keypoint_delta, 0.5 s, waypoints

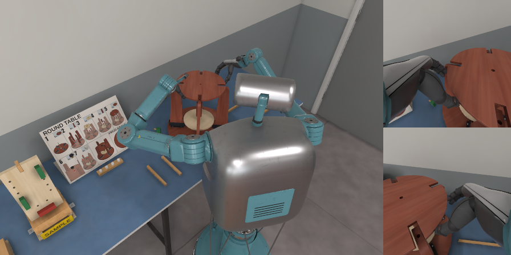R 177 888 1317, -49 82 -29, -46 4 89, 76, tips 10 2 124, 18 94 124, 4 91 125. L -52 888 1178, 48 82 30, 59 -5 -81, 75, tips 9 -2 124, 18 -94 125, 4 -91 125. Base. Camera 1216, 1 70 72, 100 -2 0

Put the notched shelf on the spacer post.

R496510497499500502501500494t506502500i503497501m500500500 L503508500499500503505500497t505499501i503502500m500500500 B500500500
